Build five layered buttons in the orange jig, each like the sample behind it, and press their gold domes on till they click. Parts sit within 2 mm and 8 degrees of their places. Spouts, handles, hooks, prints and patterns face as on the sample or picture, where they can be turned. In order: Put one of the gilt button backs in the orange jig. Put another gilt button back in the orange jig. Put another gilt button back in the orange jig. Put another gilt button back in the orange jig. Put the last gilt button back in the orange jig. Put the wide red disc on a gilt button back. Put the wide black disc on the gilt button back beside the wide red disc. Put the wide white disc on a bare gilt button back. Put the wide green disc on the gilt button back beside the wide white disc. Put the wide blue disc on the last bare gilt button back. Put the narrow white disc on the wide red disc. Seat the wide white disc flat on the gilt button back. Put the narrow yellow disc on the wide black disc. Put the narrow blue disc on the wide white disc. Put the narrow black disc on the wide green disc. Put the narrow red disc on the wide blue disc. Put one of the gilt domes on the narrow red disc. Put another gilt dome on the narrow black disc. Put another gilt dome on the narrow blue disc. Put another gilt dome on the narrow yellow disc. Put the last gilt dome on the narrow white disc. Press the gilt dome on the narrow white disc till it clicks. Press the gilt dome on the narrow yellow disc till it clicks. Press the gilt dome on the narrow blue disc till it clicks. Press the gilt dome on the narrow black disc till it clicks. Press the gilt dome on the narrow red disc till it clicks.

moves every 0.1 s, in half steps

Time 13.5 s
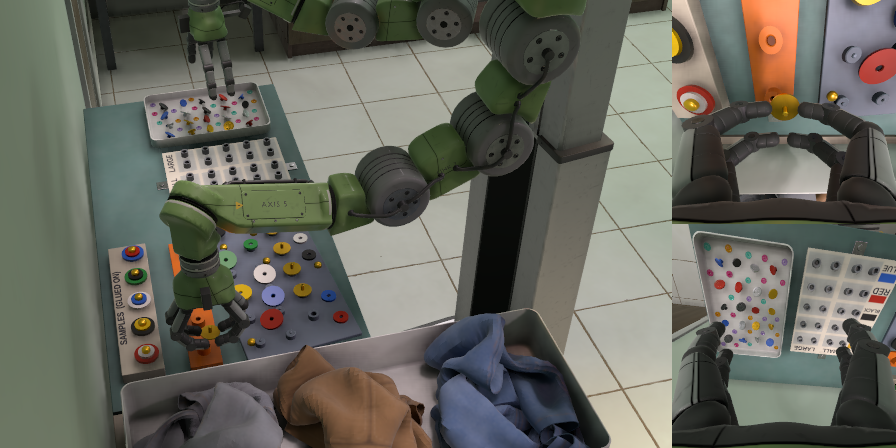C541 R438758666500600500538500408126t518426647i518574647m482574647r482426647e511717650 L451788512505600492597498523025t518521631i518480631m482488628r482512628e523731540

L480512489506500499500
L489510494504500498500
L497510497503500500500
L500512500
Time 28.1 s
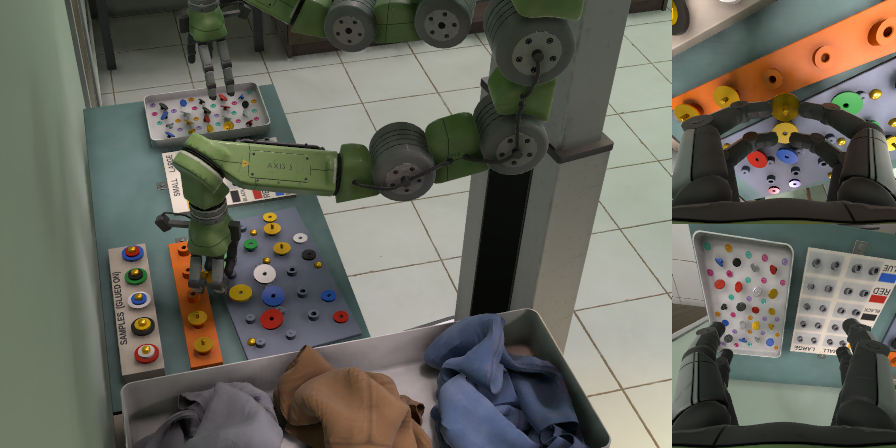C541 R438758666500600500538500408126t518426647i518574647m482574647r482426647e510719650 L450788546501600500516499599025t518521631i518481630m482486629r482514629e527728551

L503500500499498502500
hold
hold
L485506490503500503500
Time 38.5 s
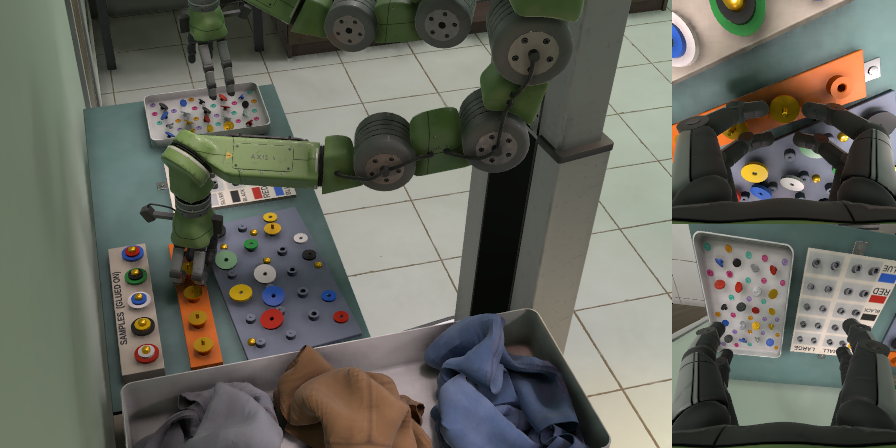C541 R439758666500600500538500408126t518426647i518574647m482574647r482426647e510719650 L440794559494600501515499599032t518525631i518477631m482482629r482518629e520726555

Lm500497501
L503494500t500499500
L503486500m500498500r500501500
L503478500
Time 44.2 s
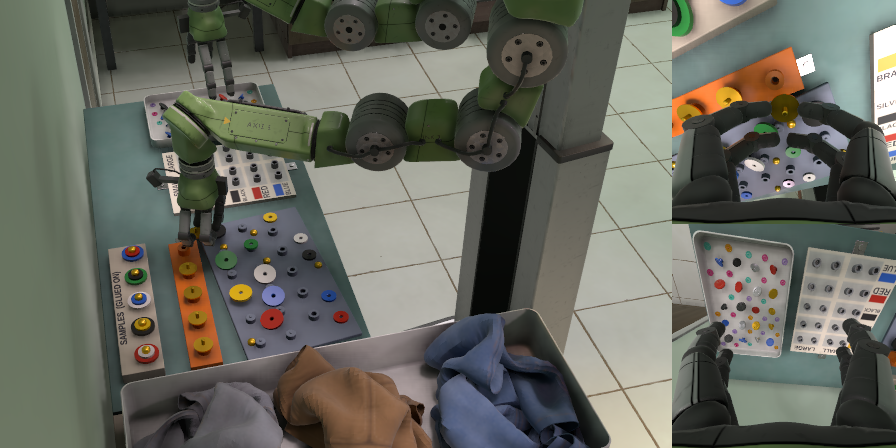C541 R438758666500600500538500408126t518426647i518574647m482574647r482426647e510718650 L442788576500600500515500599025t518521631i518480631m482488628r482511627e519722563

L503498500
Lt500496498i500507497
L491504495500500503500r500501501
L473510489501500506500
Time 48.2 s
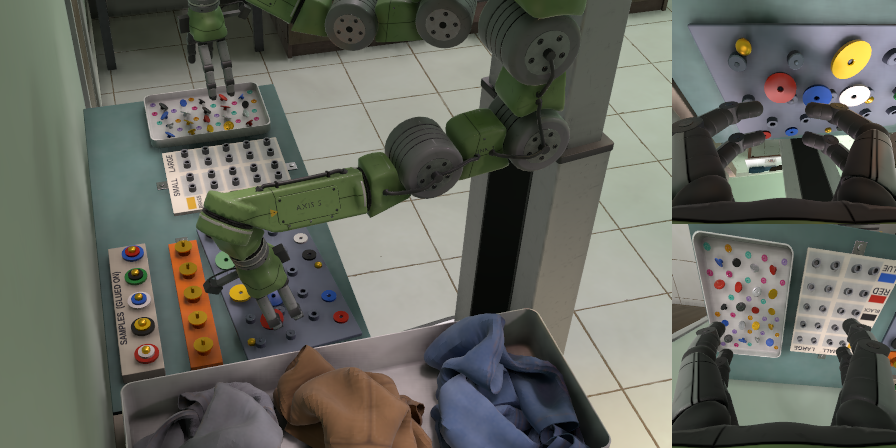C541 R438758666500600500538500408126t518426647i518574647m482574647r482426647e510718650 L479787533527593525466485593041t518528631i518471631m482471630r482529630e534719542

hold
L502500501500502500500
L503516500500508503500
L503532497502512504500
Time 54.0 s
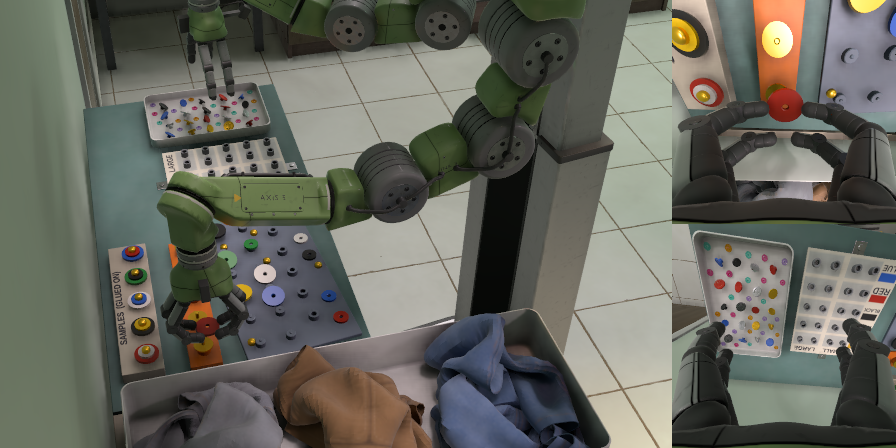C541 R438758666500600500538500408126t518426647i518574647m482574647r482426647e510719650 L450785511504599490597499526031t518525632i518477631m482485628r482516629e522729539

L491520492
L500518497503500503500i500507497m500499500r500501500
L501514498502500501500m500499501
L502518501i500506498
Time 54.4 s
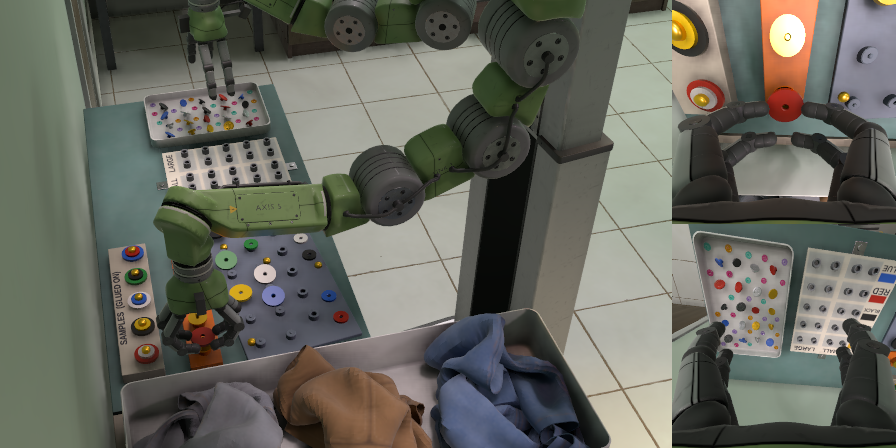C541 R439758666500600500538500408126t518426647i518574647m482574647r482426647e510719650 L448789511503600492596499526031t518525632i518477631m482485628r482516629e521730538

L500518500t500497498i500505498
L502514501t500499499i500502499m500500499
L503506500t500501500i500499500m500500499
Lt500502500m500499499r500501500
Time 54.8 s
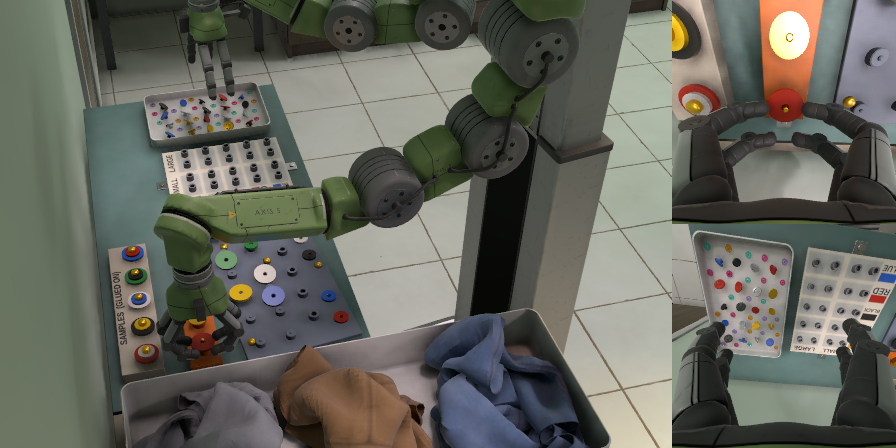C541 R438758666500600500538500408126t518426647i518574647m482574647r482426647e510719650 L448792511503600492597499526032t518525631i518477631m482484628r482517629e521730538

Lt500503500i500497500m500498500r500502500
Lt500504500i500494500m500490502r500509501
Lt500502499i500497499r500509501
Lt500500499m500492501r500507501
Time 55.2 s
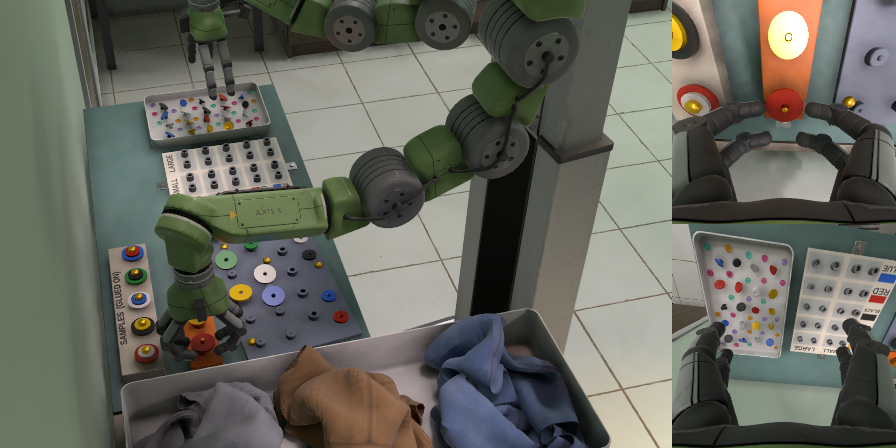C541 R439758666500600500538500408126t518426647i518574647m482574647r482426647e510719650 L448792511503600492597499526040t518529631i518473631m482477630r482523630e521730538

Lm500496501
L503492500t500499500
L503484500
L503472500
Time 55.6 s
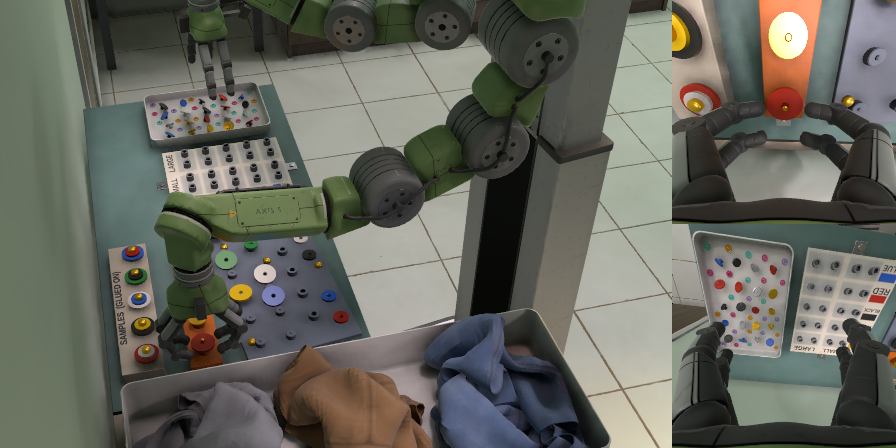C541 R438758666500600500538500408126t518426647i518574647m482574647r482426647e510719650 L448791511502600492597500526038t518528631i518473630m482474631r482526630e521730538

L502468504t500501500i500498500m500498500r500502500
L501472524502498501500
L501482550502496501500
L501490575503494500500
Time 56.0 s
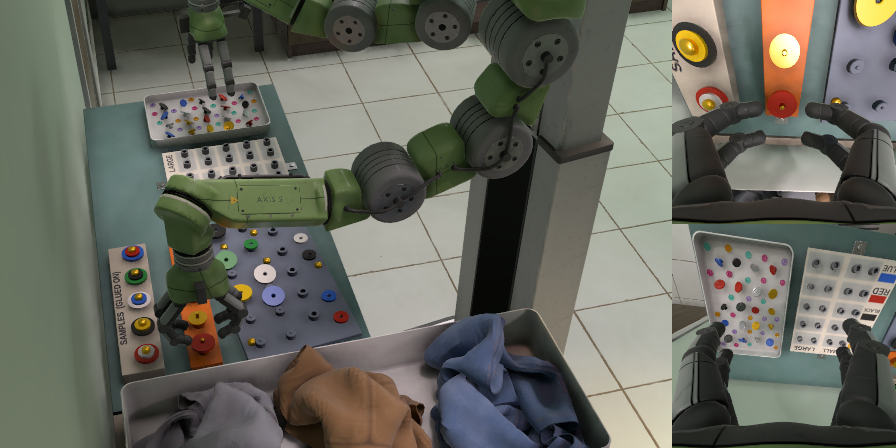C541 R438758666500600500538500408126t518426647i518574647m482574647r482426647e510719650 L448786514502600493596500527041t518528631i518472630m482472631r482528630e522729540

L500494595503492500500
L501498601504494501500
L500498602503494503500
L501500601503494503500
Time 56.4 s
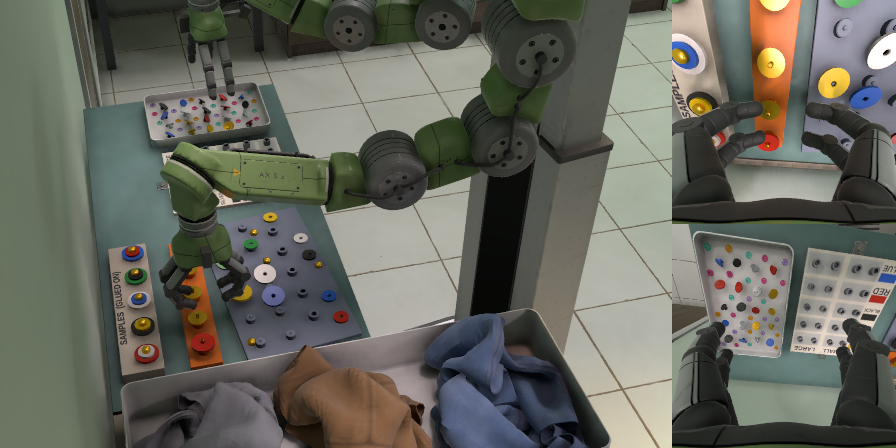C541 R438758666500600500538500408126t518426647i518574647m482574647r482426647e510719650 L448785536501600495595500532041t518528631i518471630m482472631r482528630e524729548

L501502601504494501500
L501504601504494501500
L501504601504494501500
L502504599504494501500
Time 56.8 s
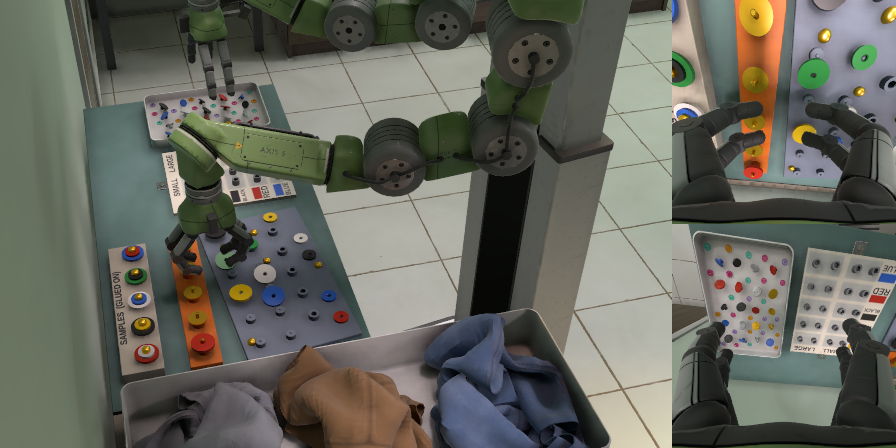C541 R438758666500600500538500408126t518426647i518574647m482574647r482426647e510719650 L448786555501600496593501536041t518528631i518471630m482472631r482528630e524728556

L501504598504492501500
L500504592504494501500
L500504582504494501500
L501504562504494501500
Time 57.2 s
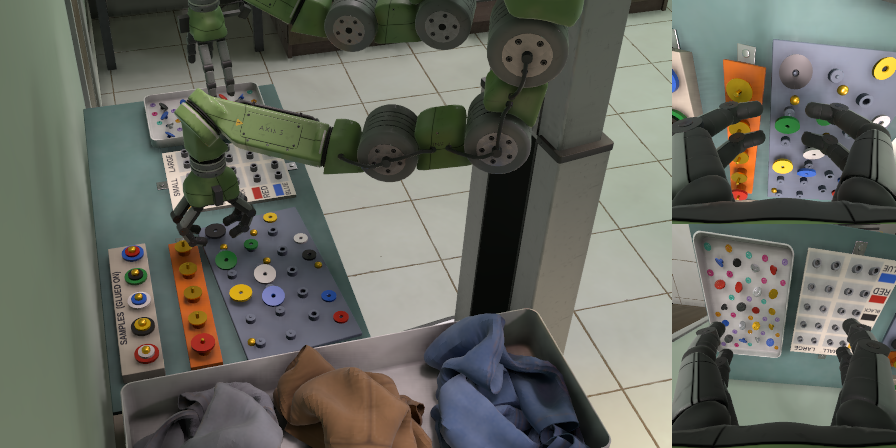C541 R438758666500600500538500408126t518426647i518574647m482574647r482426647e510719650 L447787575501600498592500540041t518528631i518471630m482472631r482528630e523727563

L502502542
L502500522502498501500
hold
hold
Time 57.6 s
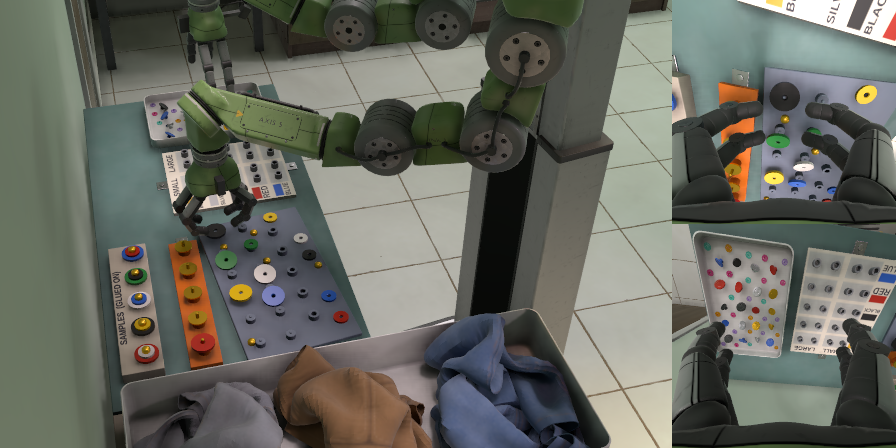C541 R438758666500600500538500408126t518426647i518574647m482574647r482426647e510719650 L447787583500600499591500543041t518528631i518471630m482472631r482528630e522726565

hold
L503516497
L504532498
L503536500
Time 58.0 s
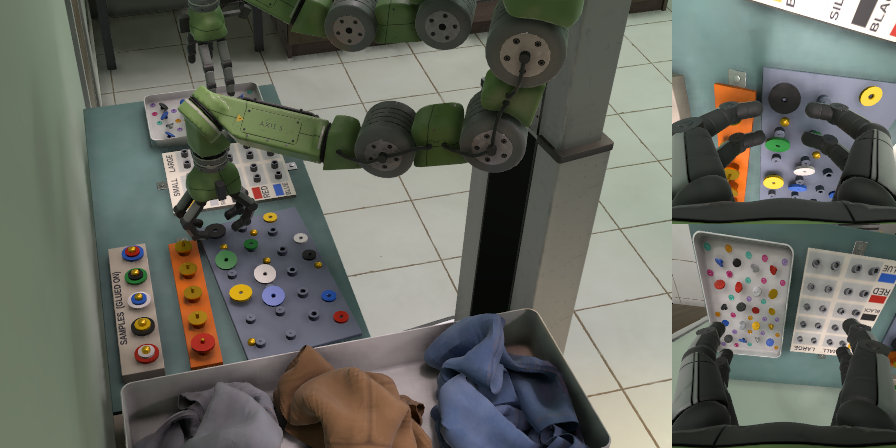C541 R438758666500600500538500408126t518426647i518574647m482574647r482426647e510719650 L448791582500600500591500543041t518528631i518471630m482472631r482528630e523727565

L500526500
L501518498
L504512498
hold
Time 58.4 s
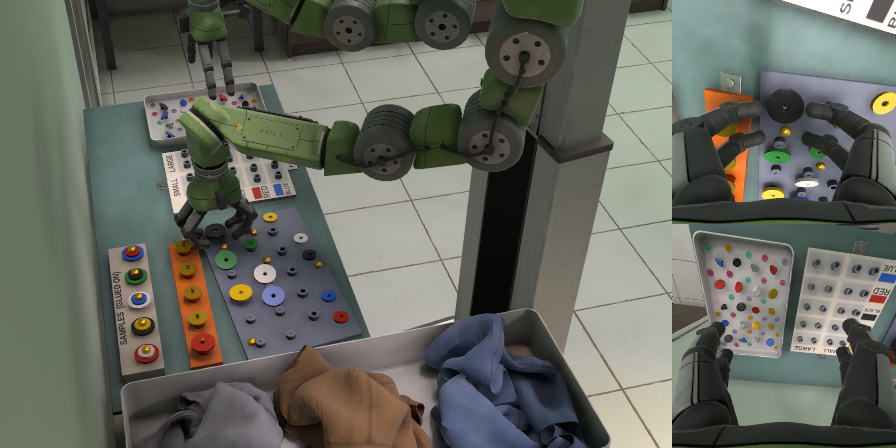C541 R438758666500600500538500408126t518426647i518574647m482574647r482426647e510719650 L447795582500600500591500542041t518528631i518471630m482472631r482528630e522729565

L503500500502500501500
hold
Lt500494500i500505500m500505500r500495500
hold
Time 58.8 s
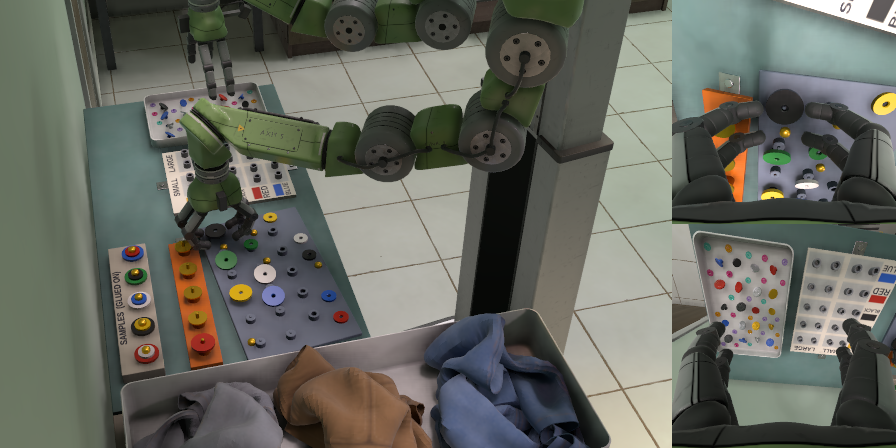C541 R438758666500600500538500408126t518426647i518574647m482574647r482426647e510719650 L447796583500600500591500542039t518527631i518472630m482473631r482527630e523729565

Lt500495500i500505500m500505500
Lt500502500i500499500m500505500r500496501
Lt500502499i500502499m500501499r500499500
Lt500499498i500505498m500503498r500497498
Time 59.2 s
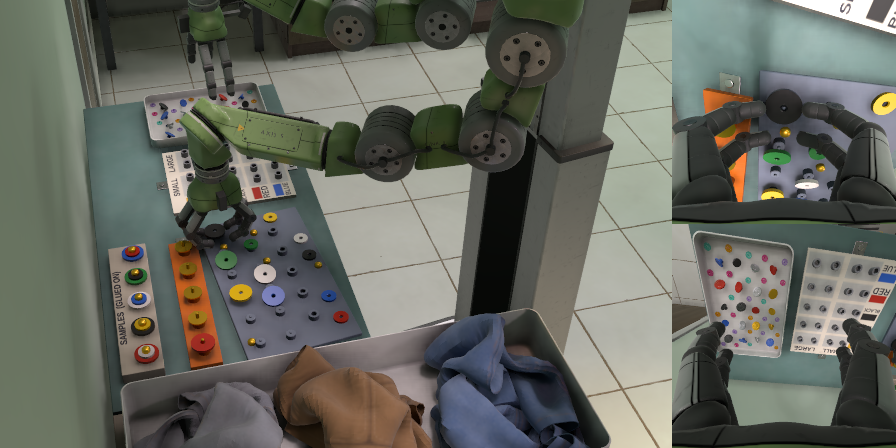C541 R438758666500600500538500408126t518426647i518574647m482574647r482426647e510719650 L447795583500600500591500542035t518526631i518474631m482478630r482522631e523729565

L503496500t500496499i500508498m500505498r500495498
L503490500t500496499
L503482500t500496499
L501476498t500495498i500507497m500503499r500496499
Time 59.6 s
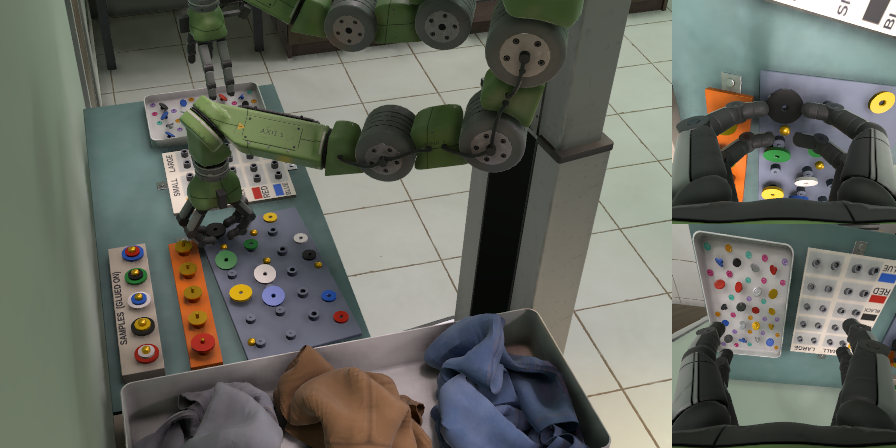C541 R438758666500600500538500408126t518426647i518574647m482574647r482426647e510719650 L447794583500600500591500542032t518524630i518477630m482483629r482518629e523728565

L501472486t500494498i500509497m500504499r500496499
L503472464t500493498i500510497m500505499r500495499
L505474437
L503476413
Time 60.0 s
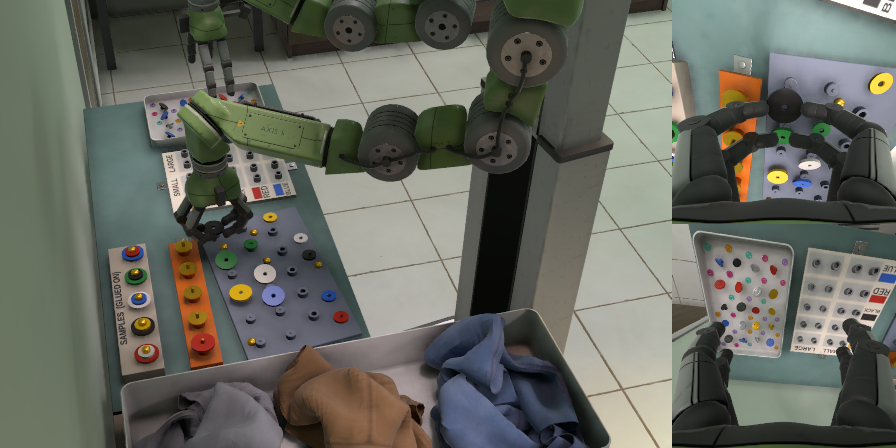C541 R438758666500600500538500408126t518426647i518574647m482574647r482426647e510719650 L447788576500600500591500542031t518524631i518477631m482487628r482513628e524727562

L502478402t500494497i500509496m500499500r500501500
L503482397t500495497i500507497m500497501r500503501
L503488397t500496498i500506498m500496502r500504502
L501490396t500497498i500505498m500496502r500504502
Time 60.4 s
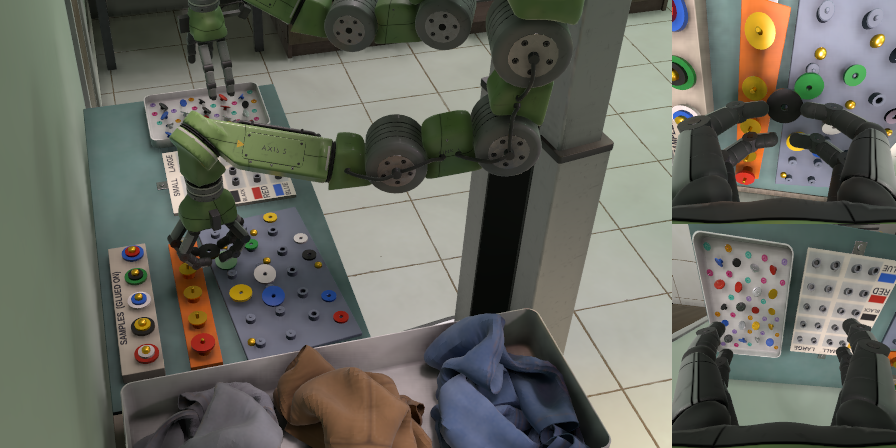C541 R438758666500600500538500408126t518426647i518574647m482574647r482426647e510719650 L447785555500600501591500542031t518524631i518477631m482486628r482515628e525727554

L501492396t500497499i500504499
L503494397t500498499m500497501r500503501e492502462
L503496400e490502464
Re497500500 L503498407e489502466
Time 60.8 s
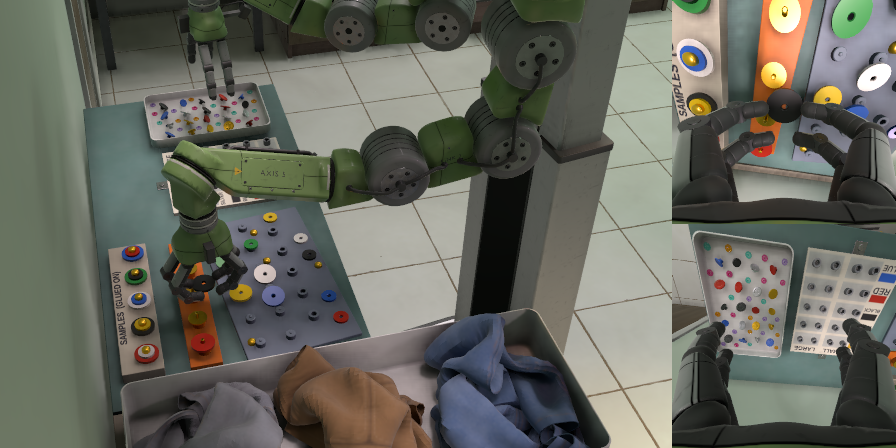C541 R438758666500600500538500407126t518426647i518574647m482574647r482426647e510719650 L447784534500600501591500542031t518524631i518477631m482482630r482518630e524727546

L502498424t500496498i500505497m500501499r500499499
L503500446i500507497m500503499r500497499
L504500467t500495498
L501500486t500494498i500509497m500504499r500497499
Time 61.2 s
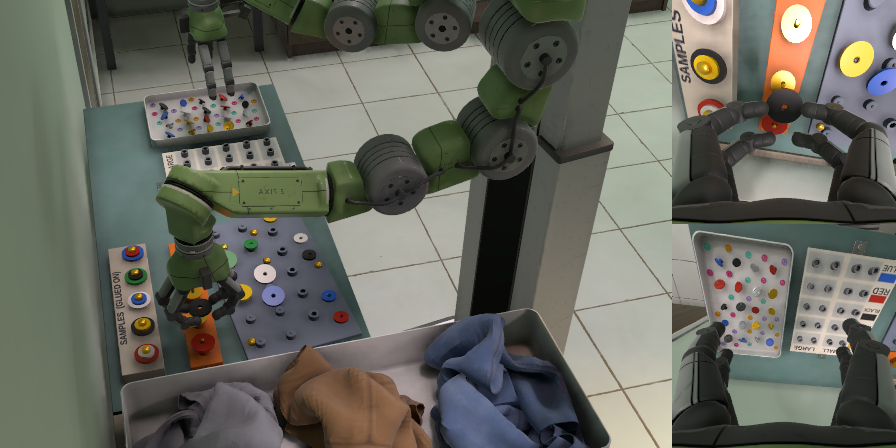C541 R438758666500600500538500408126t518426647i518574647m482574647r482426647e510719650 L447784522500600501591500542031t518524631i518477631m482484629r482516629e522726541

Li500509496
Lt500495498i500508496m500501499
L503498500i500508497m500499500r500501500
L501502506t500496499i500506498m500497501r500502501e500490503
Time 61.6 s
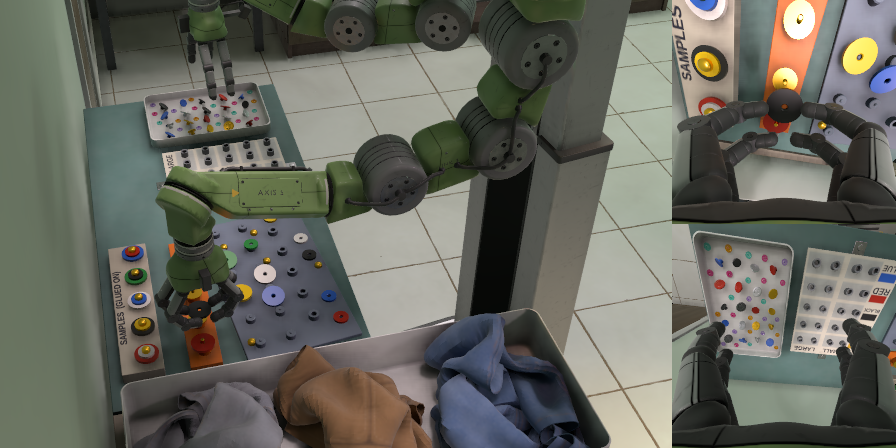C541 R438758666500600500538500408126t518426647i518574647m482574647r482426647e510719650 L447784521500600500591500542031t518524631i518477631m482486628r482515629e522726541

L495510519500500503500t500497498i500505498r500503501
L490516525m500497501
L494520521500500503500
L496516512501500506500t500497499
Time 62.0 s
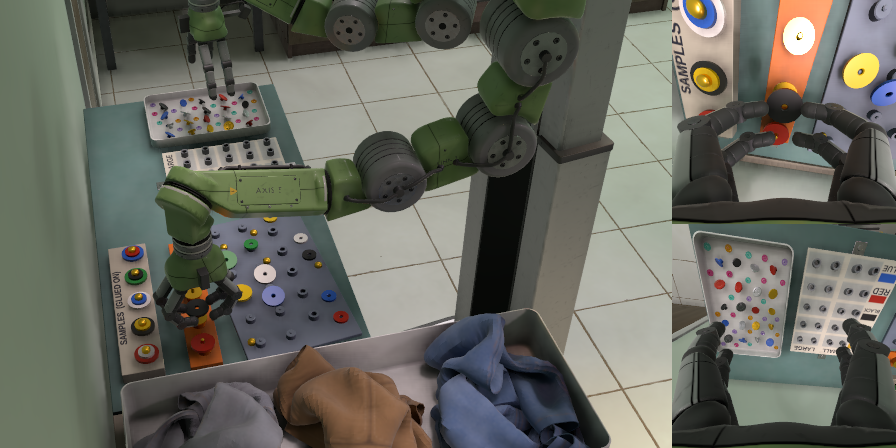C541 R438758666500600500538500408126t518426647i518574647m482574647r482426647e510719650 L445787525499600500591501542031t518524631i518477631m482483629r482517629e522726542

L502516504t500496499i500506498m500501500r500499500
L503516500t500496498i500507497m500502499r500498499
L501518498500500500500t500495498m500503499
L501516498t500498499i500504499m500501500r500499500
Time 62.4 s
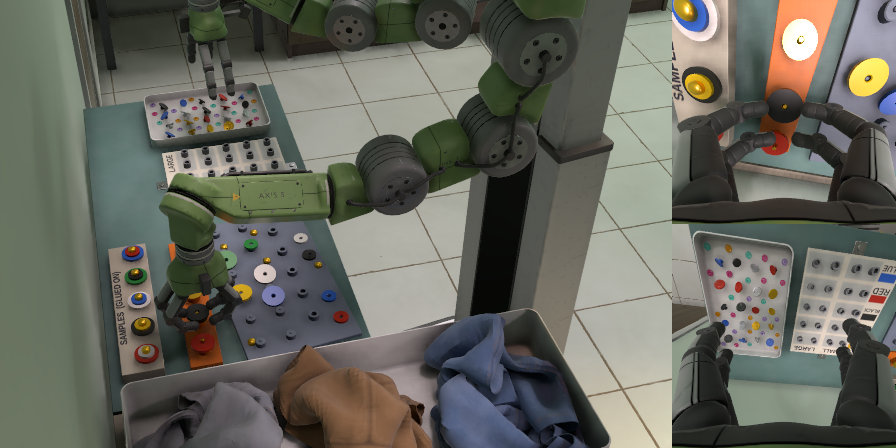C541 R439758666500600500538500408126t518426647i518574647m482574647r482426647e510719650 L445791526497600501591502542031t518524631i518477631m482484629r482516629e523728543

L503508500t500500501i500501500m500498501r500501501
L503502500t500501500i500499500m500497501r500503501
Lt500502500i500498500m500496500r500503500
Lt500503499i500497500m500496500r500504500
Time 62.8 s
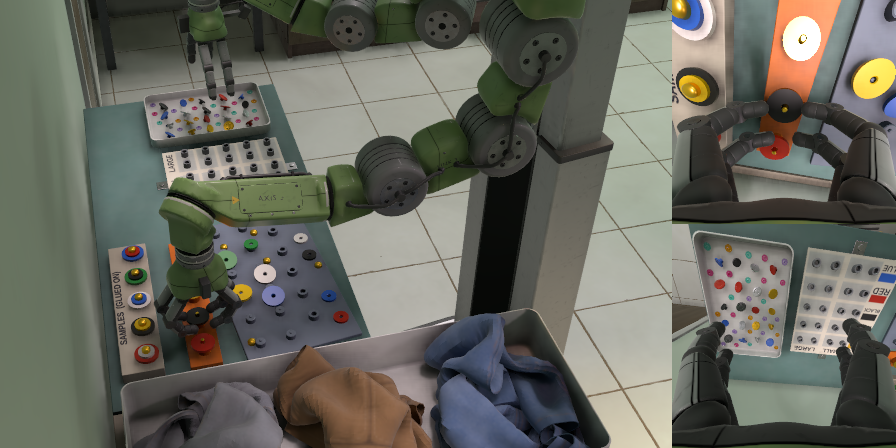C541 R438758666500600500538500408126t518426647i518574647m482574647r482426647e510719650 L445792526497600501591502542032t518524632i518477631m482482630r482518630e523728543

Lt500504499i500495499m500492500r500508500
Lt500502499i500498499m500493501r500507501
Lr500506501
Lt500499500m500497501r500503501
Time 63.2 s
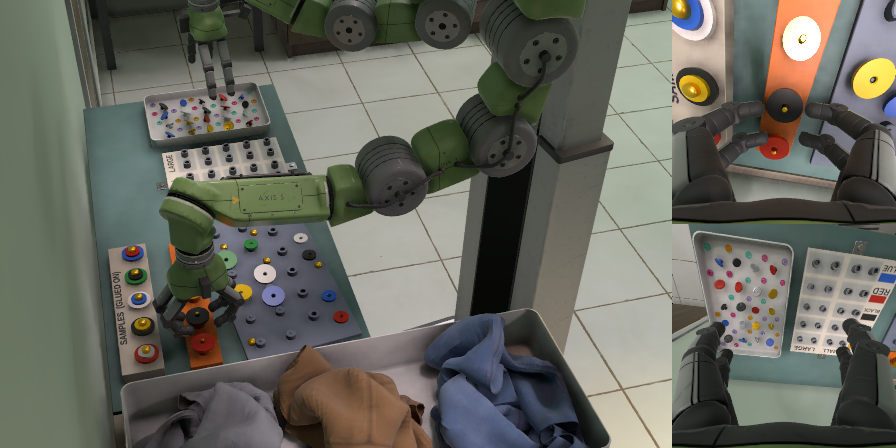C541 R438758666500600500538500408126t518426647i518574647m482574647r482426647e510719650 L445792526497600501591502542039t518528630i518473631m482475630r482526630e523728543

L503496500
L503488500
L503478500
L503468500
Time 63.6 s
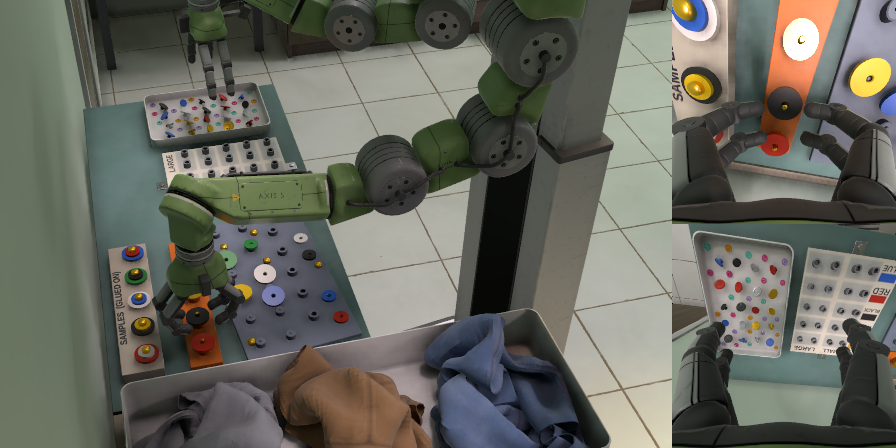C541 R438758666500600500538500408126t518426647i518574647m482574647r482426647e510719650 L445791526497600501591502542038t518527631i518473631m482473631r482527631e523728543

L510470513504500501500
L524476534509502502500
L541486561513502503500
L553494581513502503500
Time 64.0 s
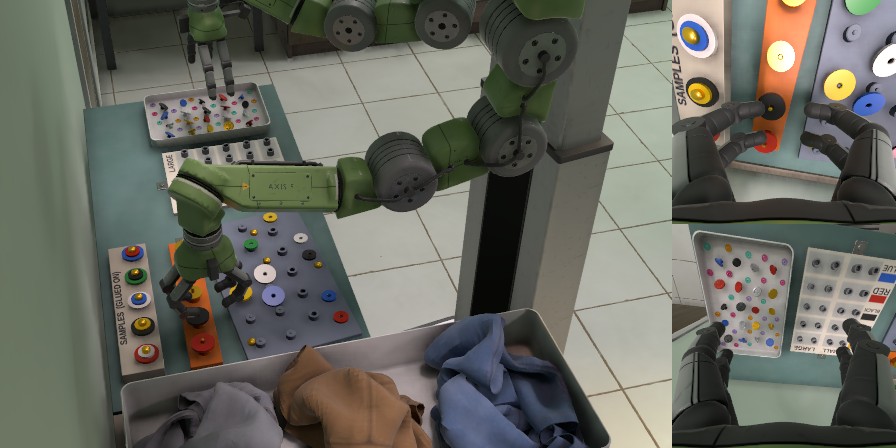C541 R438758666500600500538500408126t518426647i518574647m482574647r482426647e510719650 L449785533495600506591502542038t518527631i518473631m482473631r482527631e528728545

L560500592513502503500
L560504594513502503500
L558508590515502504500
L553510584515502504500
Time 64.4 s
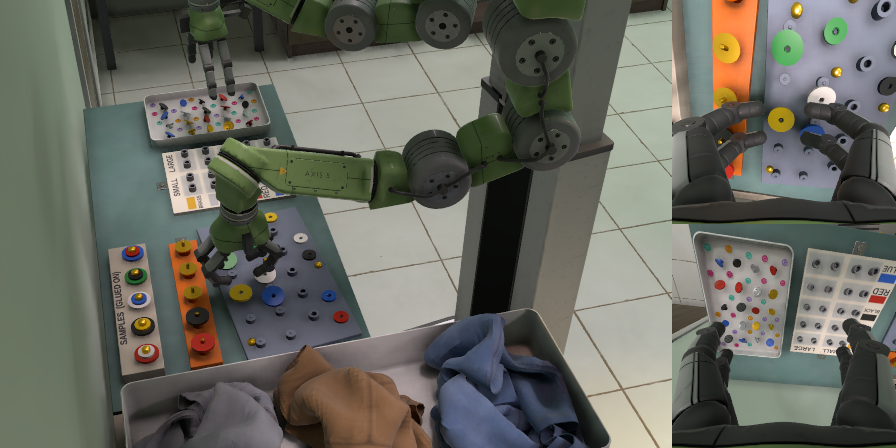C541 R439758666500600500538500408126t518426647i518574647m482574647r482426647e510719650 L461786552492599514591501541038t518527631i518473631m482473631r482527631e542731551

L543508568513502503500
L532506546512502502500
L520504526509502502500
hold
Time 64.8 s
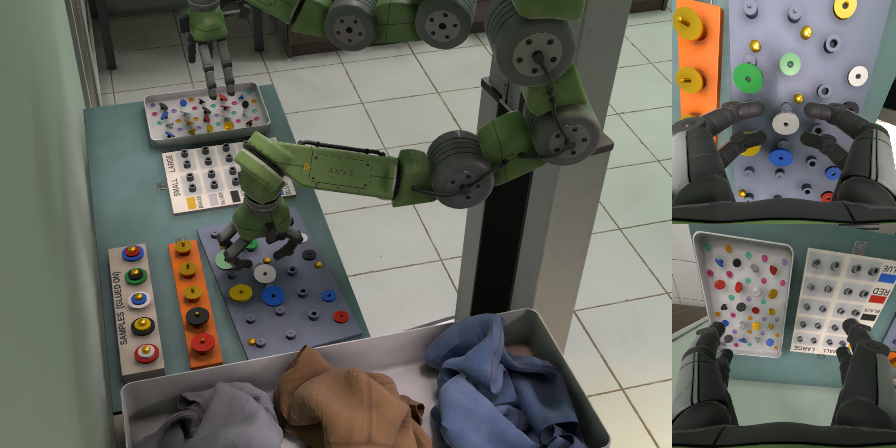C541 R439758666500600500538500408126t518426647i518574647m482574647r482426647e510719650 L468787563490597522592500540038t518527631i518473631m482473631r482527631e550733553

L503500503
hold
hold
L503510500498500499500
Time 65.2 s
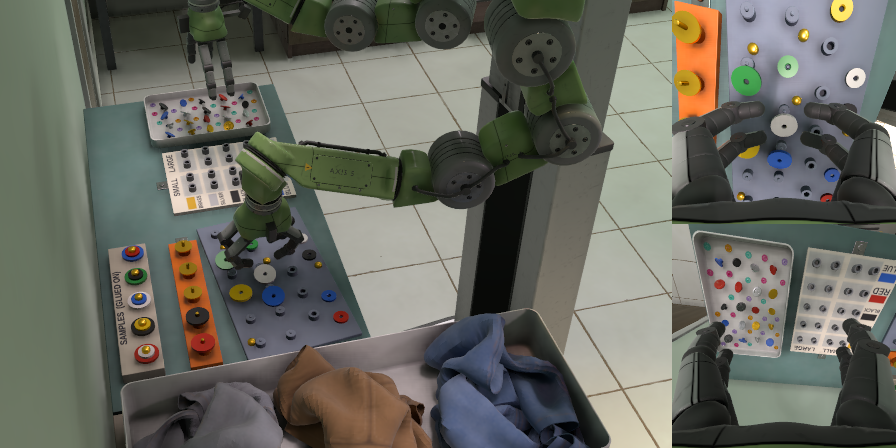C541 R438758666500600500538500408126t518426647i518574647m482574647r482426647e510719650 L468787563491597522592500539038t518527631i518473631m482473631r482527631e551733553

L502528501497500497500
L502536501497500497500
L503532500
L503522500
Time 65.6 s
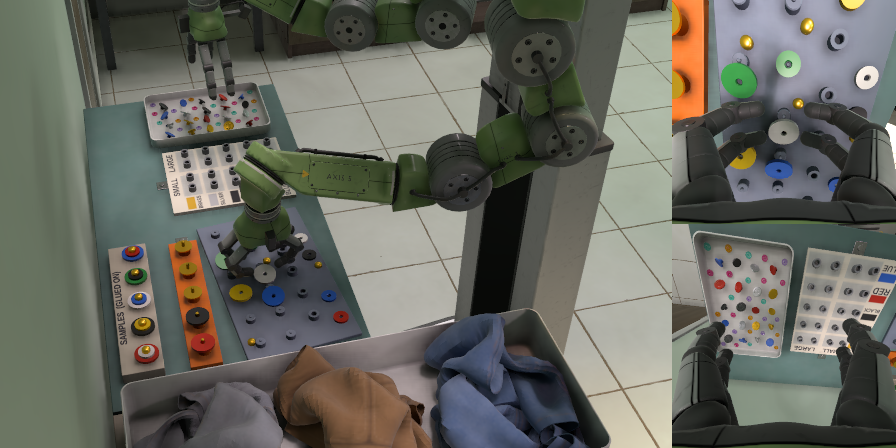C541 R438758666500600500538500408126t518426647i518574647m482574647r482426647e510719650 L468794563492598521592499539038t518527631i518473631m482473631r482527631e550735553

L503516500
hold
L503502500
Lt500499500m500501500r500499500
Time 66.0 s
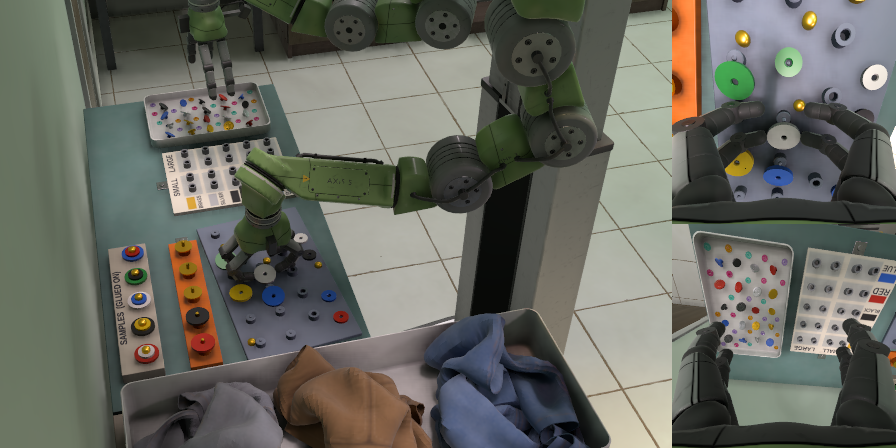C541 R439758666500600500538500408126t518426647i518574647m482574647r482426647e510719650 L468796563492598521592499539038t518527631i518473631m482473631r482527631e550735553

Lt500494500i500505500m500505500r500495500
hold
Li500505500m500501500r500499500
Li500504500m500499499r500501499
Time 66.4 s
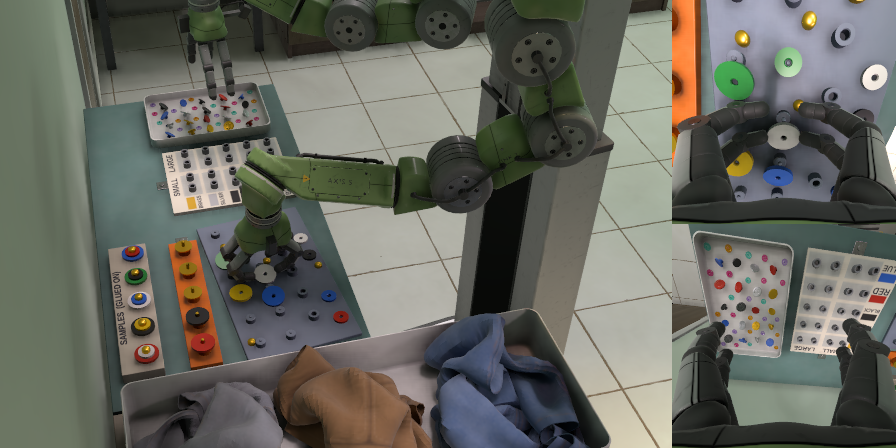C541 R439758666500600500538500408126t518426647i518574647m482574647r482426647e510719650 L468796563492598521592499539027t518521631i518478631m482474631r482526631e550735553

Lt500499500
Lt500503500i500501500m500502499r500498499
Lt500501499i500503498m500506498r500494498
Lt500498498i500506497m500509497r500491497
Lt500496498i500507497m500509497r500491497
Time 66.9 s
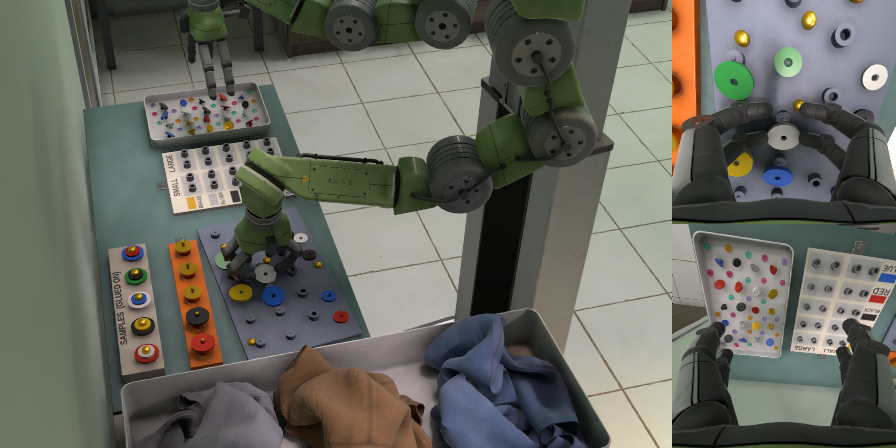C541 R438758666500600500538500408126t518426647i518574647m482574647r482426647e510719650 L468796563492598521592499539023t518522630i518482629m482476630r482524630e550736553

Lr500491497
hold
L501500498t500502501i500497501m500505499r500495499
hold
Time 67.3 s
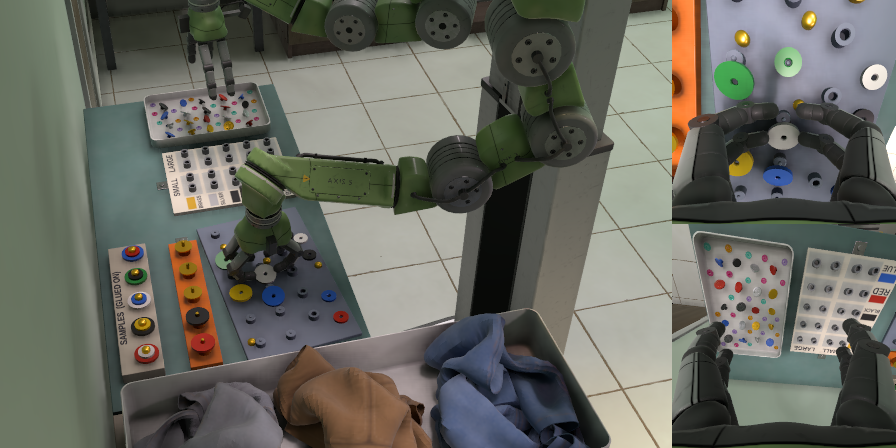C541 R439758666500600500538500408126t518426647i518574647m482574647r482426647e510719650 L468796563492598521592499539016t518519628i518487627m482476630r482524630e550735553

hold
hold
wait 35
L503496500
L503490500
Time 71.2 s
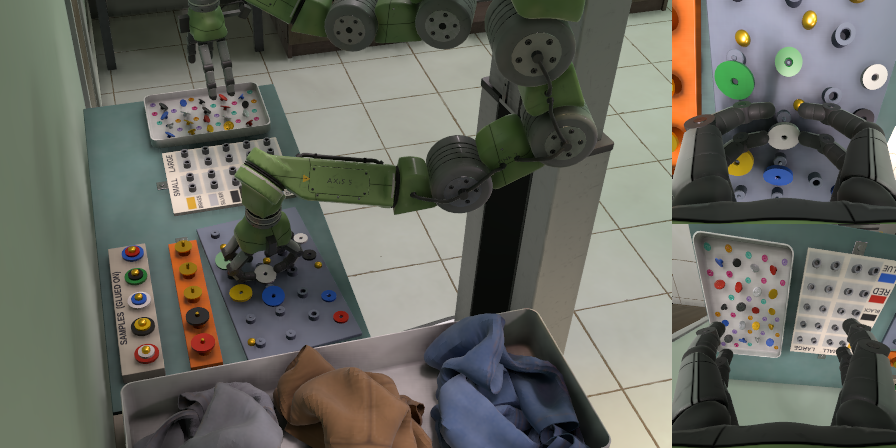C541 R439758666500600500538500408126t518426647i518574647m482574647r482426647e510719650 L468796563492598521592499539022t518521629i518483628m482476630r482524631e550735553

L503482500
L501474498
L491470492497500497500
L474472484491500495500
